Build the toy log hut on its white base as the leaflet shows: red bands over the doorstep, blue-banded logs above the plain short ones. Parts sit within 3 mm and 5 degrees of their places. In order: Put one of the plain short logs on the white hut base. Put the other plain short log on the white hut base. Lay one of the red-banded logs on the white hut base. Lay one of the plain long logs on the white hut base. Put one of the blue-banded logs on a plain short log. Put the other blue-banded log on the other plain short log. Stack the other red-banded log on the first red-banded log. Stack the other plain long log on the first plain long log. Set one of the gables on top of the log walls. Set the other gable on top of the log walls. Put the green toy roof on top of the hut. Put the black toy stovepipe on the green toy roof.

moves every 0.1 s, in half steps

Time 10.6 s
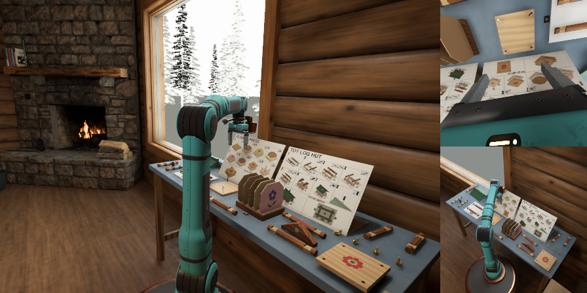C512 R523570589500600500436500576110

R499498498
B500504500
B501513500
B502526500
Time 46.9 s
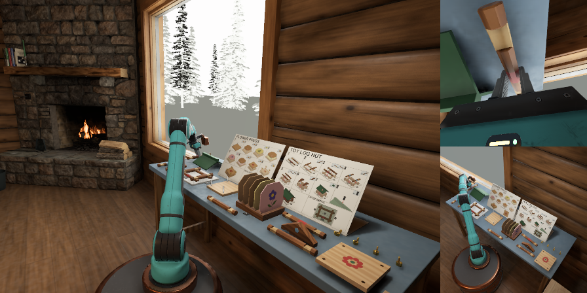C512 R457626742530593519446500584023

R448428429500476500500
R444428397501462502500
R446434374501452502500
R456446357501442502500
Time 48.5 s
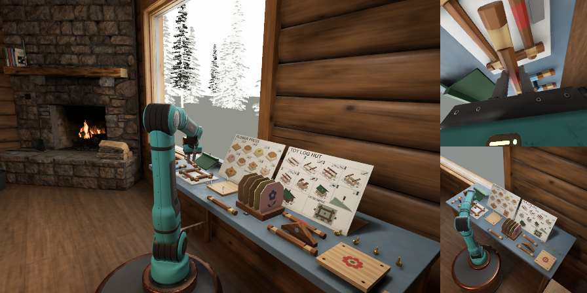C512 R451612643483593533411501454023

R500518368498462501500
R499528403498474501500
R499534436
R500528469
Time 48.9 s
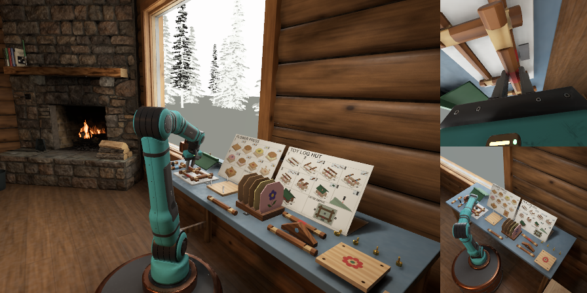C512 R451617627478593530419500441023

hold
hold
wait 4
R498498501
hold
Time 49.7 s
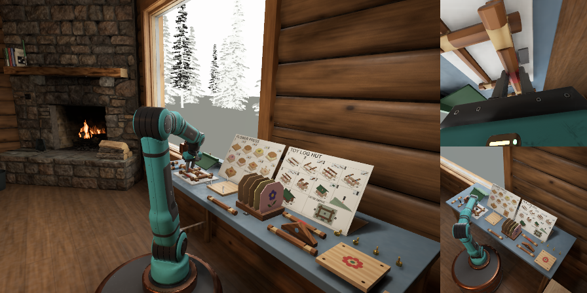C512 R451618627479593529419500441023

hold
R499498498
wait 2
R499500498
R499504498500498500500
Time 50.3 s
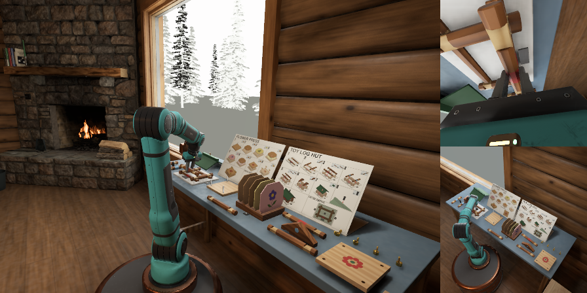C512 R451618627479593529419500441023

R499508498
R499512498
R499512498
R499512498
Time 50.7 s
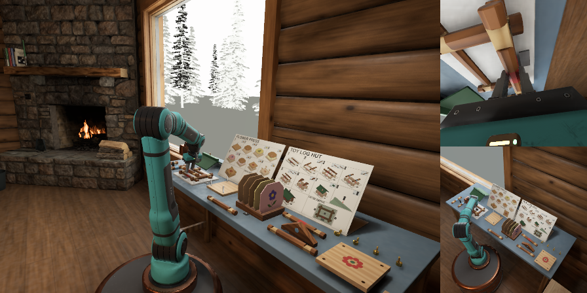C512 R451620627478593529420500441023

R499512498
R499512498
R499512498
R499510498
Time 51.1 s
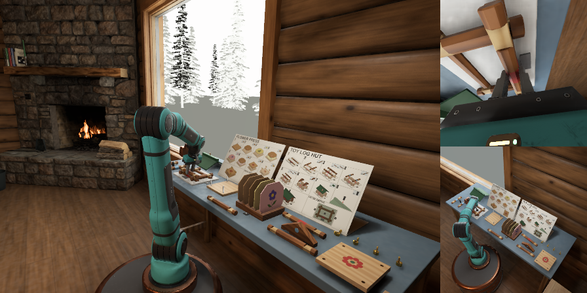C512 R451623627478593529420500441023

R499508498
hold
hold
R498500499500500500513
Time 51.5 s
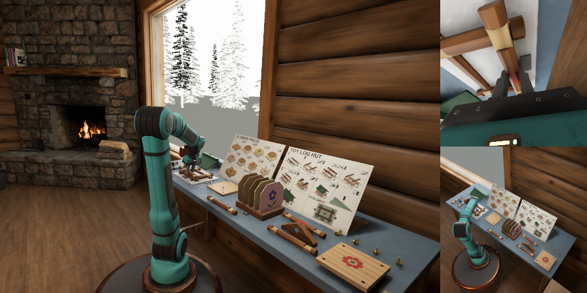C512 R451624627478593529420500441023

hold
hold
hold
R501494498
R504470493
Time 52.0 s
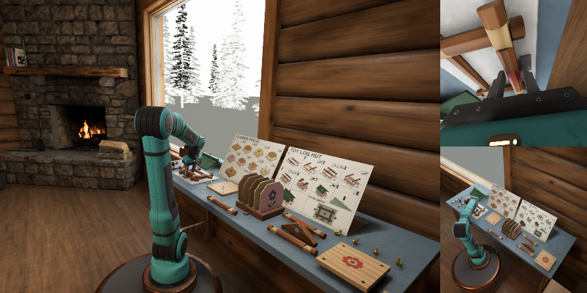C512 R451624627478593529420500441036

R510446485502500499508
R523430461501500498500
R536434434
R553450403499500496500
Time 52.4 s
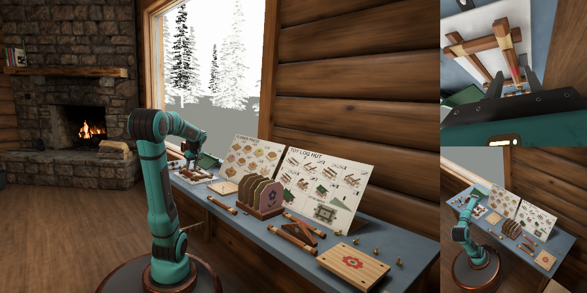C512 R455613620479593529420501441044

R565466379497500495500
R575482362495500491500
R578492357495500489500
R576496360495500489500
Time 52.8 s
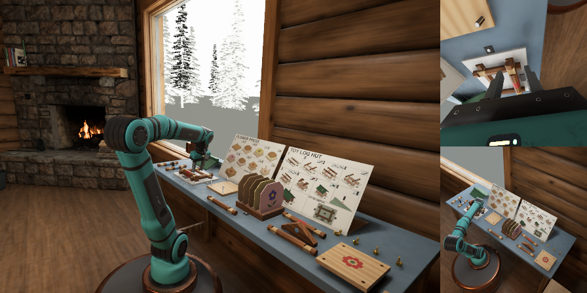C512 R468610597483594528420503440044

R573498363495500489500
R569498372494500487500
R565500379494500487500
R561500386495500489500
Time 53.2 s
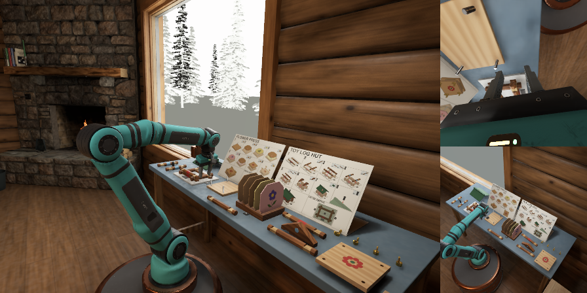C512 R480609575489596527420507440044

R558498393495500491500
R555498396494500491500
R554500401494500491500
R553502403494500491500
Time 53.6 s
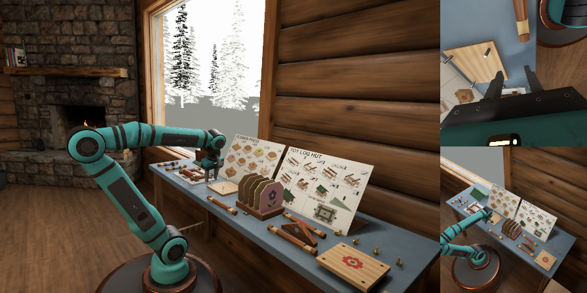C512 R489609558493597525421510440044

R551504404495500491500
R547506405496500493500
R540516402496500493500
R532526404
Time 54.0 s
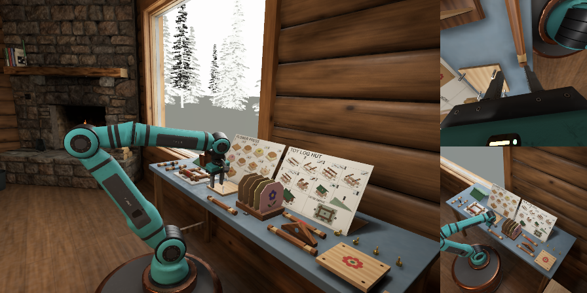C512 R496611541497597524421512440044

R520534418
R507536440495500497500
R501526465
hold
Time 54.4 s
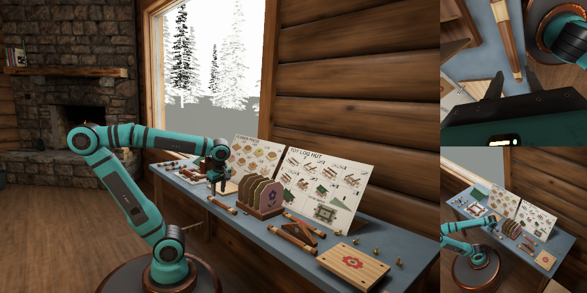C512 R497616532498597523421513439044

R500504494
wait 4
R502500499
hold
hold
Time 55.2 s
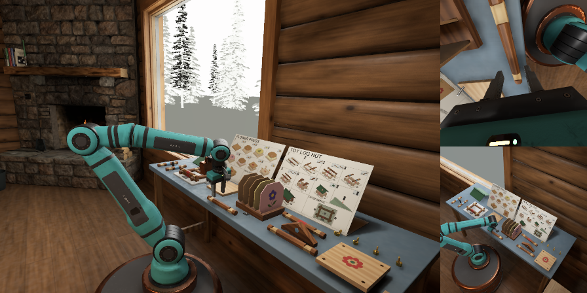C512 R498616531498598522421512439044

R501514502
R501528504
R500544508
R501550510
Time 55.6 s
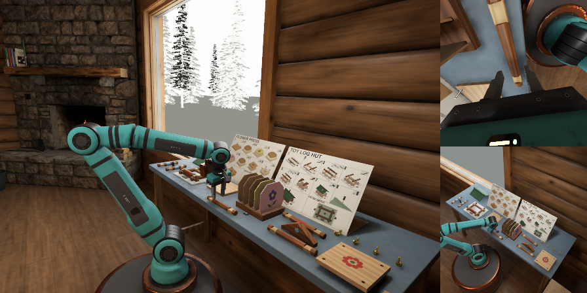C512 R498620532498598522421512439044

R499552511
R499546511
R500532506
R501518504
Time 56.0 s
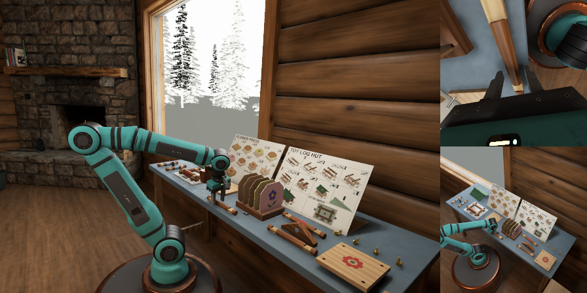C512 R497629534498598522421512439044

R500508500
hold
hold
hold
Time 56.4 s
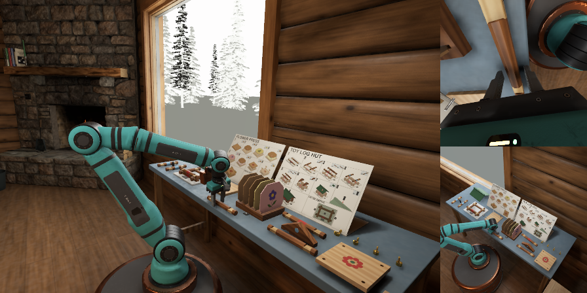C512 R497630534498598522421512439044

R500500500500500500460
R500500500500500500460
R500498500500500500460
hold
hold
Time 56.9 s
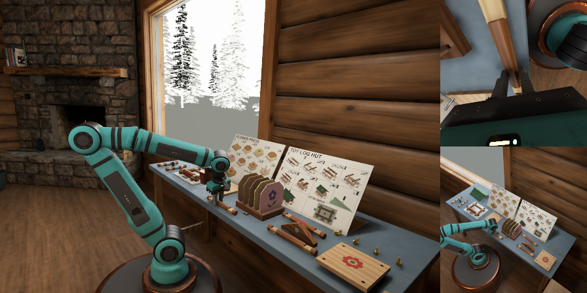C512 R497630534498598522421512439024

hold
R493482504
R483466515
R470452535
R461452556
